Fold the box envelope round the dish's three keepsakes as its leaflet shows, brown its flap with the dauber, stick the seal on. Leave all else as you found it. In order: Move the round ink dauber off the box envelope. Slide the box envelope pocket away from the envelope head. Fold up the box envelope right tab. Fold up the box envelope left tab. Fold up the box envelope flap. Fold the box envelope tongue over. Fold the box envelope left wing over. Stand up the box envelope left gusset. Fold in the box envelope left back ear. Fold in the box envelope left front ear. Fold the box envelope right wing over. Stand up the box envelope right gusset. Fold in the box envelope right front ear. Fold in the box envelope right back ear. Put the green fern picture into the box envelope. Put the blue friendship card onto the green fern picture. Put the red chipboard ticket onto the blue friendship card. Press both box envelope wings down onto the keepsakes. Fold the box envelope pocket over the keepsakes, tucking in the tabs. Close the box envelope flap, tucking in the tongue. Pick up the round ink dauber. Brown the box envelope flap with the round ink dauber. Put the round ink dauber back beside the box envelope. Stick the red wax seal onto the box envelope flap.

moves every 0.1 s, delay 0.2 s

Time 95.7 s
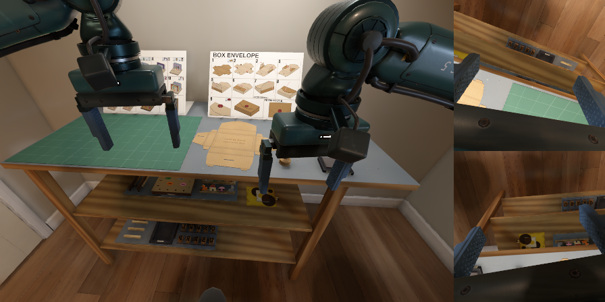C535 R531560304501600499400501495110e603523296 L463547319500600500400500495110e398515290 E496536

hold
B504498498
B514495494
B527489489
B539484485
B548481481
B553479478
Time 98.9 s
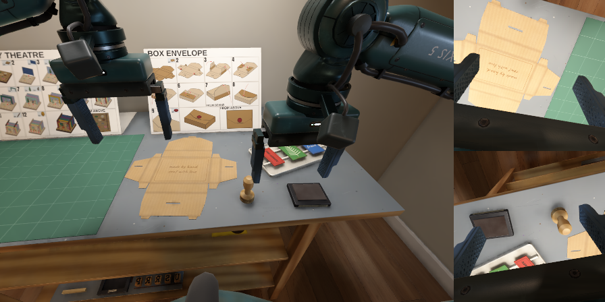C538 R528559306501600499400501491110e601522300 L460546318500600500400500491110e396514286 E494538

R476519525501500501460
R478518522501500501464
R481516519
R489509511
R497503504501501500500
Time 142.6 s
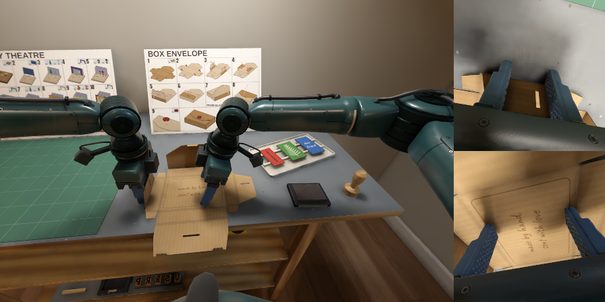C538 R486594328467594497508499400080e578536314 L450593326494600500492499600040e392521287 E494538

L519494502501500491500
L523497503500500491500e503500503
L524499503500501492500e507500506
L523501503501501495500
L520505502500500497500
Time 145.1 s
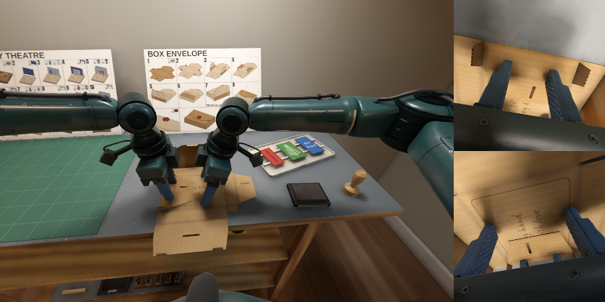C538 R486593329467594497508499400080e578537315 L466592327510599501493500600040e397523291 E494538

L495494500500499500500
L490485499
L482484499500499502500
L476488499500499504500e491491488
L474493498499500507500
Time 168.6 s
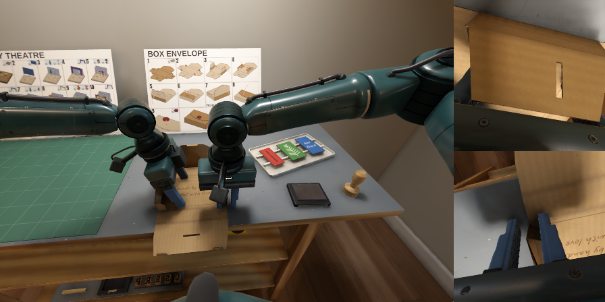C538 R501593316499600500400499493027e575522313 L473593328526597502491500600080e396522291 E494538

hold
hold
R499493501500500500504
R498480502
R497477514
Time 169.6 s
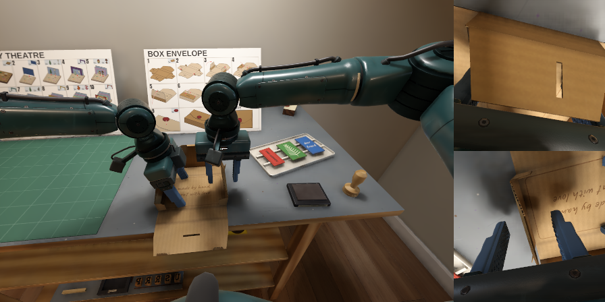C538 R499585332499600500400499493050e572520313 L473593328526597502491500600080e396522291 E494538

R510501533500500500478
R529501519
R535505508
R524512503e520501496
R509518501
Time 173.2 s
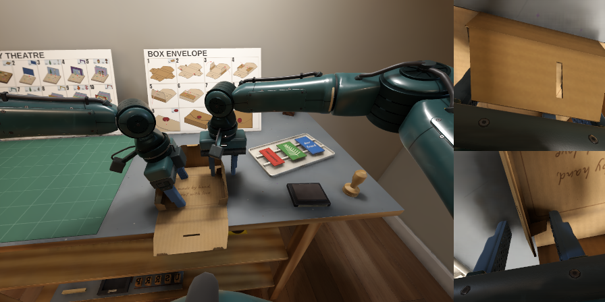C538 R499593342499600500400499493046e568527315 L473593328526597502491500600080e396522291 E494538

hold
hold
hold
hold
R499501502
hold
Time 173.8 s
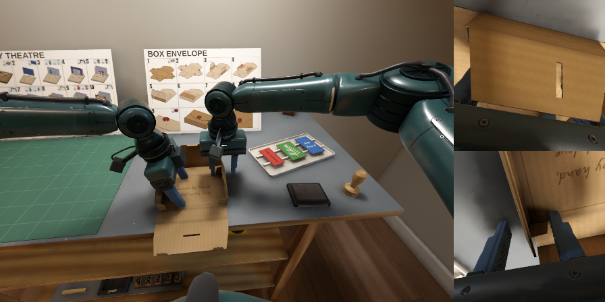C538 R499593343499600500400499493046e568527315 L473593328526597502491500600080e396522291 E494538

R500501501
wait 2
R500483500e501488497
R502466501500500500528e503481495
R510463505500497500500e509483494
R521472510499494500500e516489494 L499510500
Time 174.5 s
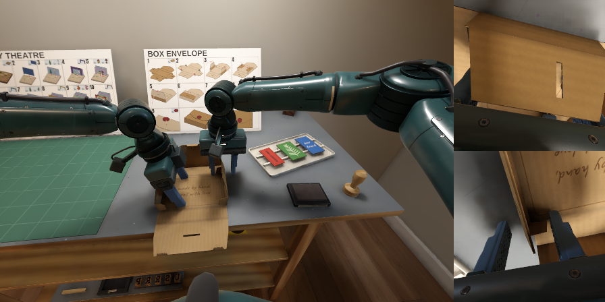C538 R499591343499600500400499493046e568525315 L473593328526597502491500600080e396522290 E494538

R533486514499493500500e524496494 L499510502
R542499518500493500500 L499510505
R545505519500494499500 L498510508
R545505520500494499500 L498510509501499500500
R545505520500493500500
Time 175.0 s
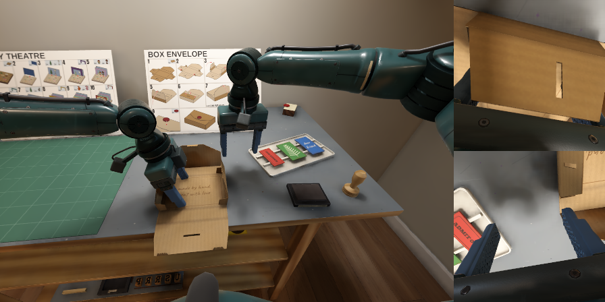C538 R513579348499600500401499483074e579521312 L473593328526597502491501600080e397523291 E494538

R546505519500493500500e525505490 L498508502
R545505519500494499500e521503490 L498501501
R545504519500494499500e519505491 L498490501501500501460
R543503517500494500500e517506492 L499472501
R540503516500495500500e513506494 L499457500
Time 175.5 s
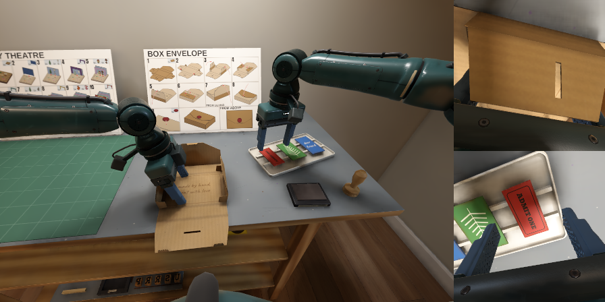C538 R538581358499600500404499471074e593524306 L473593329526597502491501600080e397523291 E494538

R524503510500497499500e506503497 L492453499500500500500
R507501503 L481457498
L465474495500501501500
R499500499500500500500 L453494494499501503500e475502475
L449505495499501504500e475505474
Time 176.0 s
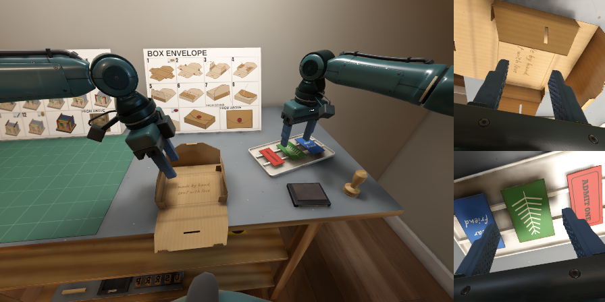C538 R554582364499600500407499464074e599527303 L469572329525597503491500600043e393515285 E494538

L454509495499500504500
L471507496
hold
hold
hold
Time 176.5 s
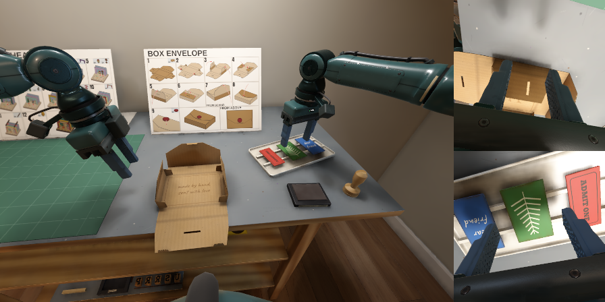C538 R554582364499600500407499464074e599526303 L446573327521598502491500600040e382518273 E494538

hold
hold
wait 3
R499511502500498500500
R499522504500497500500
R499523504500498500500
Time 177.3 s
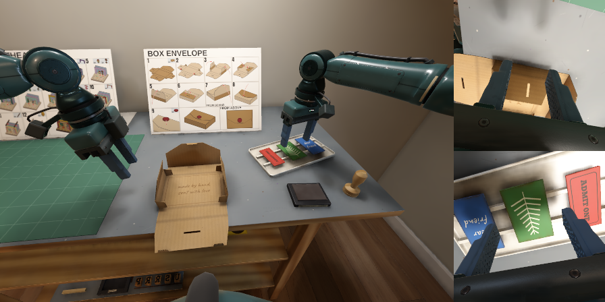C538 R554582364499600500407499463074e599527303 L446573327520598502491500600040e382518273 E494538

R500518502
R500510500 L499500500
hold
hold
R500500500500500500477
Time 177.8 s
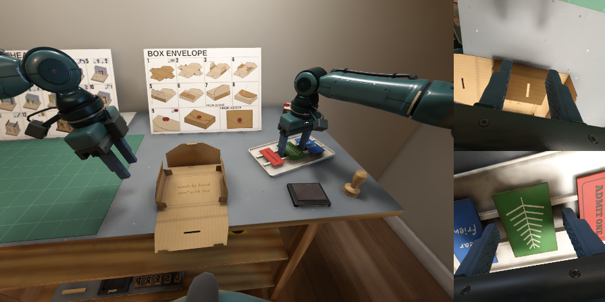C538 R554592365499600500408499461074e598531304 L446573327520598502492500600040e382518273 E494538

hold
hold
hold
hold
hold
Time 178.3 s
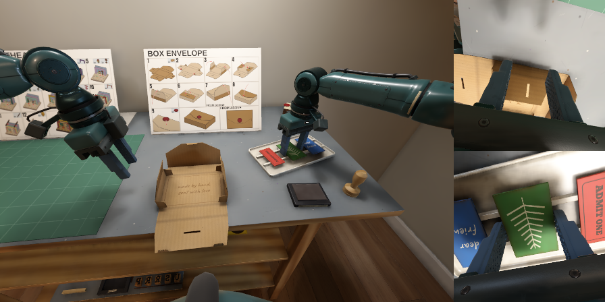C538 R554592365499600500408499461056e598531304 L446573327520598502492500600040e382518273 E494538

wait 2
R495483496500501500500
R487468490500503500500e498484498
R475469480500504500500e496480498
R466479472500505500500
R462486468500505500500
R460487467500505500500
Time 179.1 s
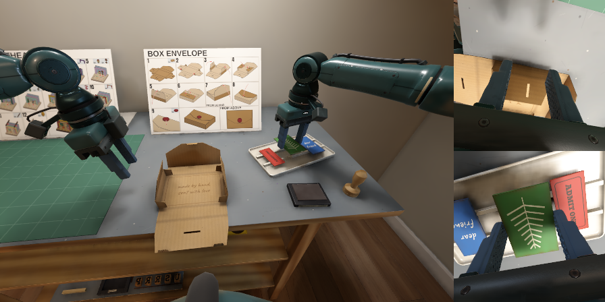C538 R548582360499600500407500464055e597525303 L446573327520598502492500600040e382518273 E494538

R459487467499505500500
R459487467499506501500
R458488468500506501500e478486506
R458490470500505500500e475485506
R454493475499505500500e468488508 L500500500
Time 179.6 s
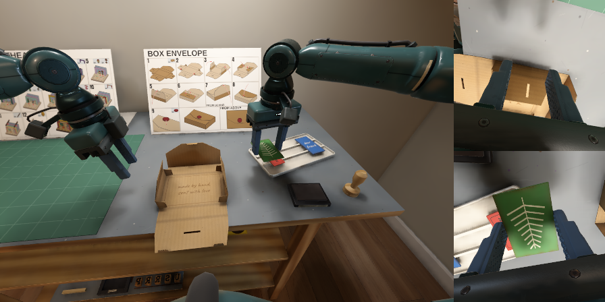C538 R525574342500600500403500474055e591520305 L446573327520598502492500600040e382518273 E494538

R451497481499506501500e462492510
R448502487500506501500e457495510
R448506491500505501500e454498508
R449507493500505500500
R454506495500505500500
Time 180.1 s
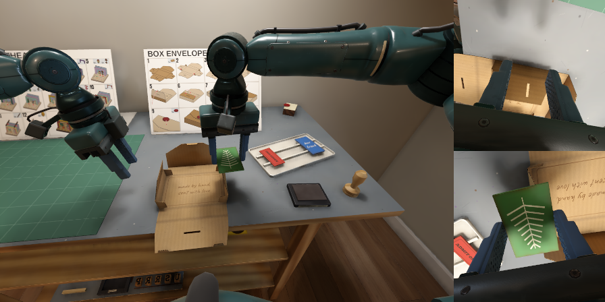C538 R499571331500600500401500485055e572514310 L446573327520598502491500600040e382518273 E494538

R472504497
hold
hold
hold
hold
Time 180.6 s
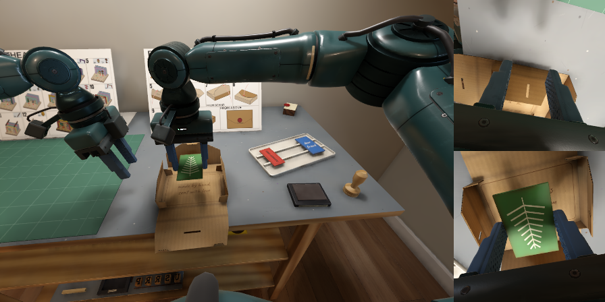C538 R480574328500600500400500491055e554515312 L446573327520598502492500600040e382518273 E494538

hold
R500516500
R500533500
R500539501e499515505
R500536500
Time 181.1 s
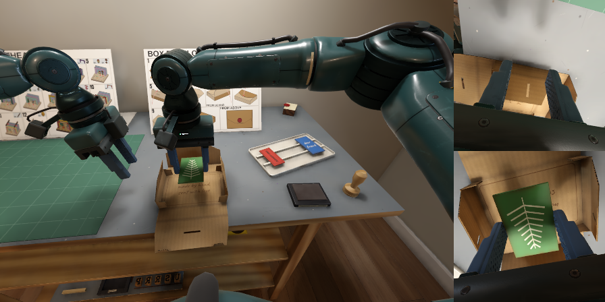C538 R481579329500600500400500491055e554516313 L446573327520598502492500600040e382518273 E494538

R500527500
R500517500501500500514
R500508500500500500509
hold
hold
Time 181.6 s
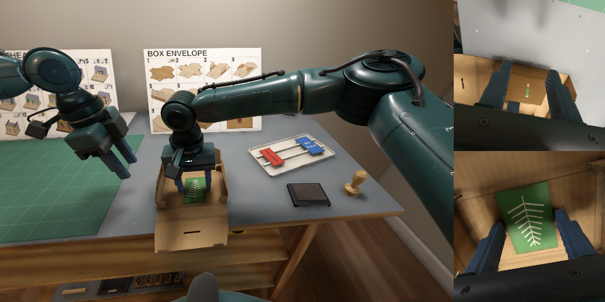C538 R481594328500600500400500491064e553523315 L446573327520598502492500600040e382518273 E494538

hold
hold
R500481500
R500462500
R503452500501499500500e506476493
R509454500500498500500e510476492
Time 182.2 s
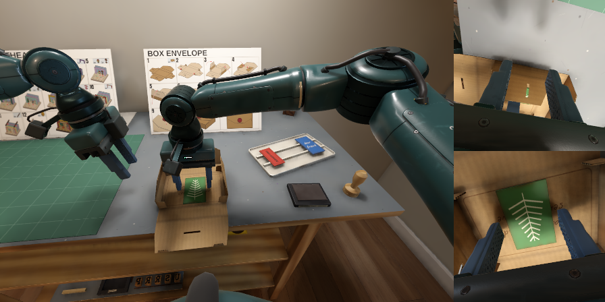C538 R481588329500600500400500491064e554523315 L446573327520598502491500600040e382518273 E494538

R526469501500497500500
R543484504500496500504
R550494507500496500500
R549498511500496500500e543502493
R547502518499496499500e538505492
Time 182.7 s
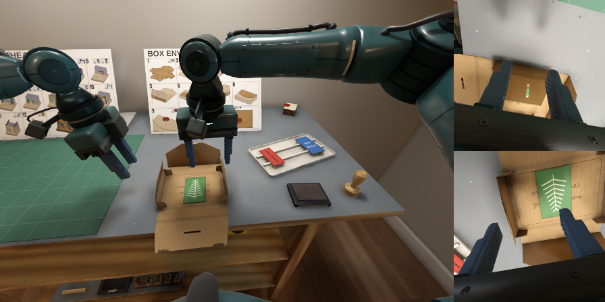C538 R494571330499600500401499486068e565514311 L446573327520598502492500600040e382518273 E494538

R545506524499496499500e532509493
R543508527500496499500e530511493
R543507528500496500500e526510493
R542507527500497500500
R542507527500497499500
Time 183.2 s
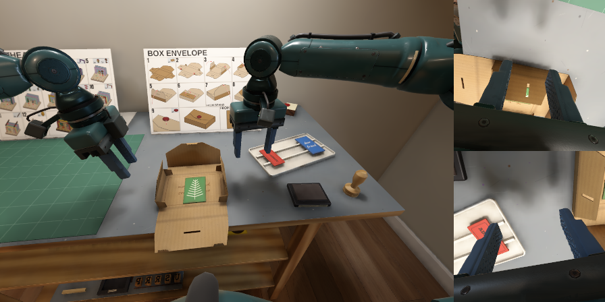C538 R520573341499600500402499478068e586517307 L446573327520598502492500600040e382518273 E494538

R543507528500496499500
R544507528500496500500
R543507527501496500500e513506494
R543507527501497499500e510505495
R542507527500497499500e506507498
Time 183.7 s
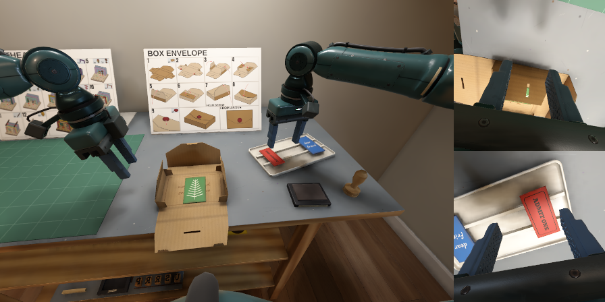C538 R544577356499600499404499471068e597523303 L446573327520598502492500600040e382518273 E494538

R542508527500496500500e504507499
R542507527500496500500
R537506523500497499500
R522504514501498499500
hold
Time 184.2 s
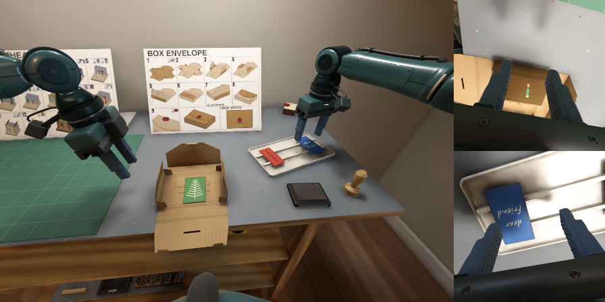C538 R568581370499600499406499465068e600527302 L446573327520598502491500600040e382518273 E494538

hold
hold
R500512501
R500523500
R500524500
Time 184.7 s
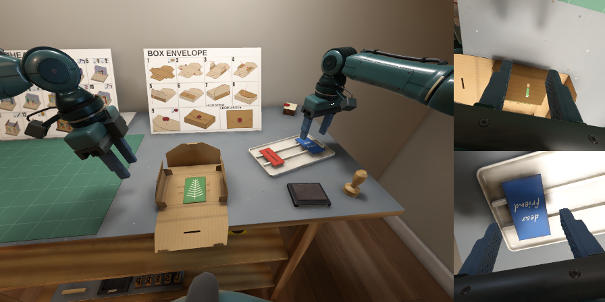C538 R571582372500600500407500463068e600528302 L446573327520598502492500600040e382518273 E494538

R499517500
R499510500500501500500
hold
hold
R500499500500500500477
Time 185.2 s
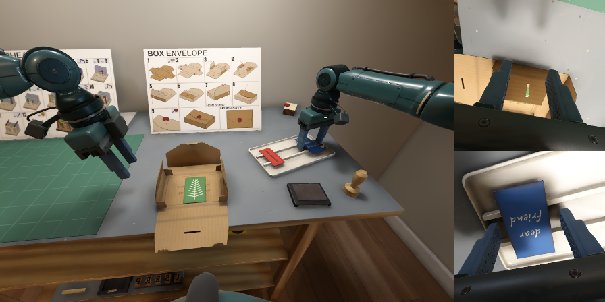C538 R571592372500600500407500464068e600533303 L446573327520598502492500600040e382518273 E494538

hold
R500500500
hold
hold
hold
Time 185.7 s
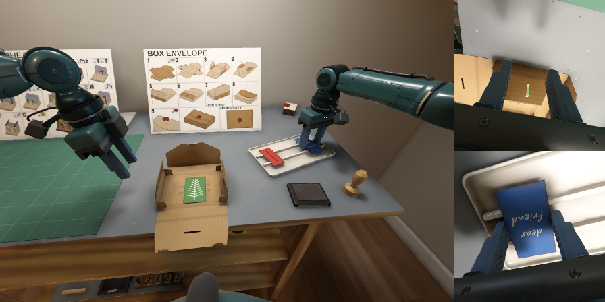C538 R571591372500600500407500464050e600533303 L446573327520598502492500600040e382518273 E494538

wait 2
R495484497500501500500e500490498
R488470492500502500500e500483497
R476471483500503500500
R466482475500503500500
R461489472500503500500
R459490471499504501500
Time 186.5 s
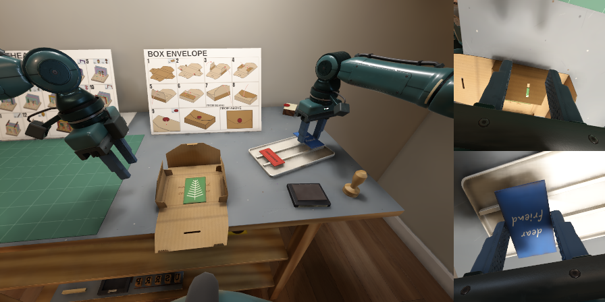C538 R565582368500600500406500467049e601528302 L446573327520598502492500600040e382518273 E494538

R459491471499504501500e493490502
R459491471500504500500e490488503
R458491471500504500500e488489504
R458491471499503501500e485490506
R460491471499503501500
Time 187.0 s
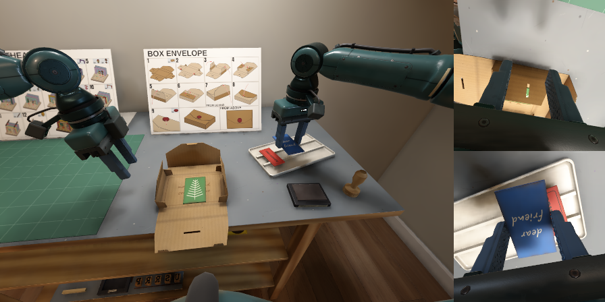C538 R543577353500600500403500474049e598523302 L446573327520598502492500600040e382518273 E494538

R459491471500504501500
R458492472500504500500
R457493475499504500500e471487508
R454496480500504501500
R452500484500504501500
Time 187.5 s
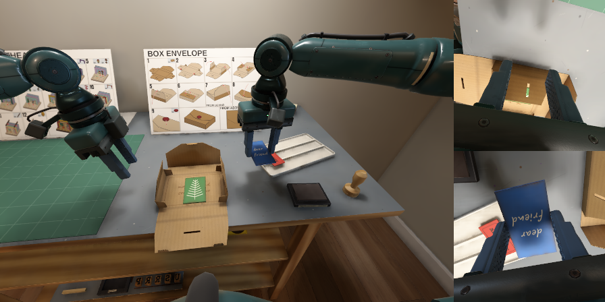C538 R519572337500600500402500481049e588517306 L446573327520598502492500600040e382518273 E494538

R452504489500503500500
R451506493500503500500
R450506494500504501500e454500505
R455506495500503501500e458500502
R473504497
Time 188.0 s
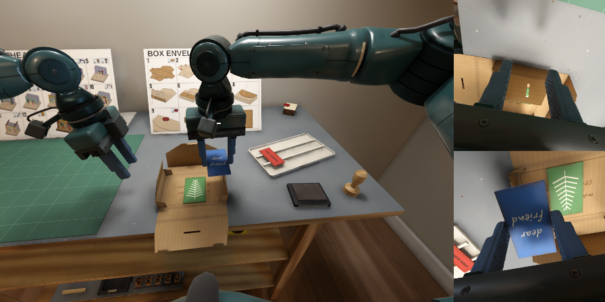C538 R493572330500600500401500488049e566514312 L446573327520598502492500600040e382518273 E494538

hold
R500500500500501501500
hold
hold
R500516501
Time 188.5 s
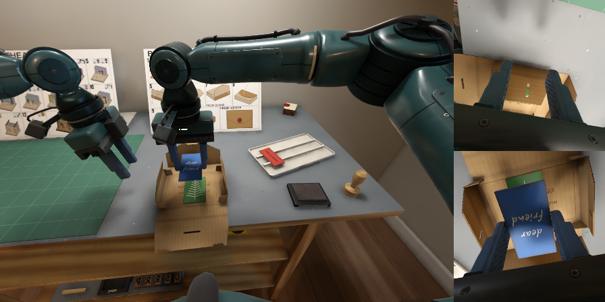C538 R481574328499600500400499491049e554514312 L446573327520598502492500600040e382518273 E494538

R500532501
R500537500
R500534499
R500526500e497510503
R500517500500500500514
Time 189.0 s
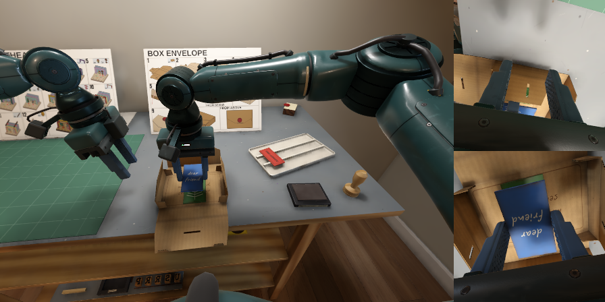C538 R481585328499600500400499492049e554520314 L446573327520598502492500600040e382518273 E494538

R500507500500500500509
hold
hold
hold
hold
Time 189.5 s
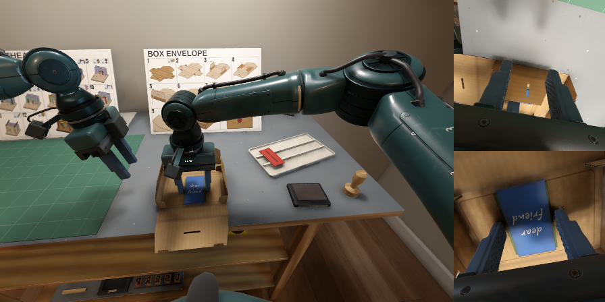C538 R480593328499600500400499492058e554524315 L446573327520598502492500600040e382518273 E494538

R500482500
R501463500
R503454500501497500500
R508455500500495500500e507478493
R523469502500494500500e522484494
R540485504500493500500e537494496
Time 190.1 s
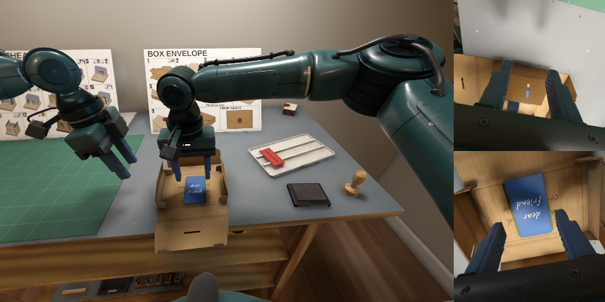C538 R481580329499600500401499490058e555518314 L446573327520598502492500600040e382518273 E494538

R548495506499493499500e544500495
R547499510500493499500
R543505518500493500500
R540510527500493500500
R538513531500494499500
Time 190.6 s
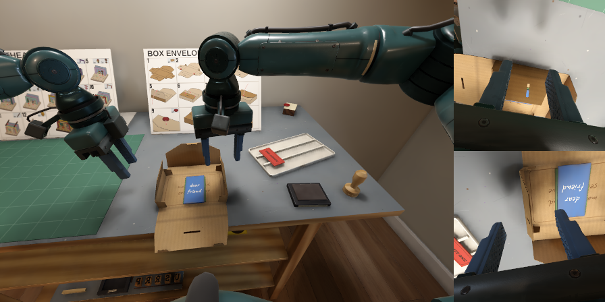C538 R501571331499600500403499477058e574514310 L446573327520598502492500600040e382518273 E494538

R537513532500494499500e520510496
R537513532500493499500e517509496
R536512531500493500500e515511497
R536512530500494500500e513511497
R533511528500494499500
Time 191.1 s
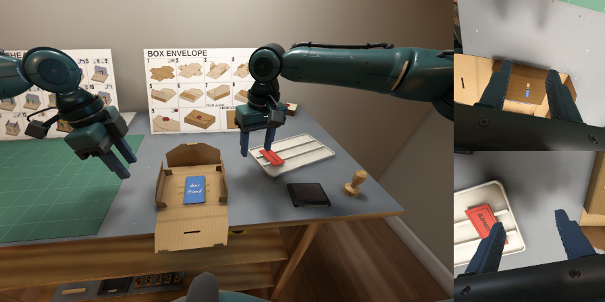C538 R523577347499600500407499465058e587521308 L446573327520598502491500600040e382518273 E494538

R520506517
R506502505
R500500500501500500500
hold
R500502500
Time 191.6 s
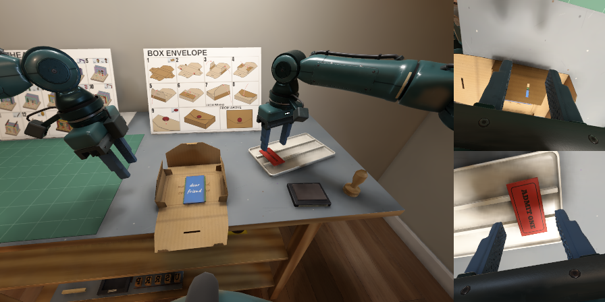C538 R536581358500600499410499457058e591525307 L446573327520598502492500600040e382518273 E494538

R500512499
R500522499
R500523499
R500518500500501500500
R500510500
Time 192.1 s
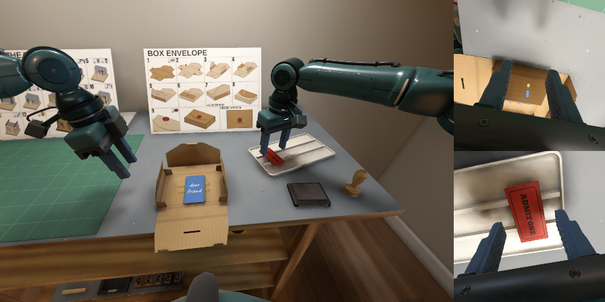C538 R536586357500600500410500457058e592527307 L446573327520598502492500600040e382518273 E494538

hold
hold
R500499500500500500477
hold
hold
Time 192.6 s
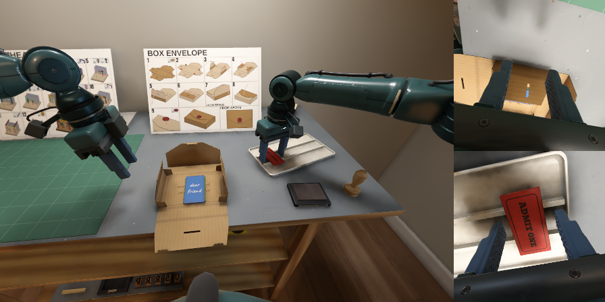C538 R536592357500600500409500458058e592530307 L446573327520598502492500600040e382518273 E494538

hold
hold
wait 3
R497484496500501500500
R492468491500503500500e498481497
R482468481500505500500
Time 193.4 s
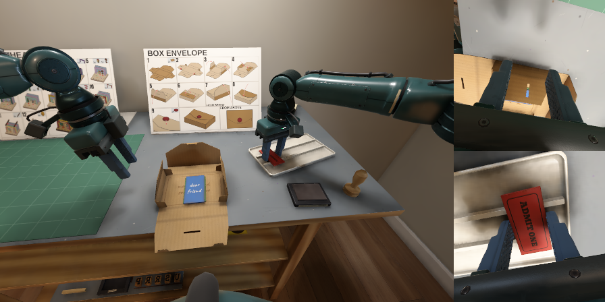C538 R536591357500600500409500458039e592530307 L446573327520598502492500600040e382518273 E494538

R473476471500506500500
R469481467500507500500
R469482466499507500500
R467484467499507501500
R464487469500507501500e479485503
